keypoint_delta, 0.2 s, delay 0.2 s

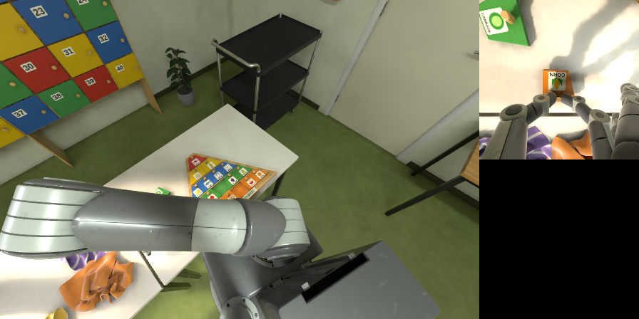R -424 901 215, 0 100 0, 66 0 -75, 6, tips 0 -17 176, 30 114 166, 0 13 178, -30 114 165. Base. Camera 946, 0 85 53, 100 0 0

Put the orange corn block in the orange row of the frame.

R540457519506501496493501503t500520491i500487508m500468483r500487508 B500500500
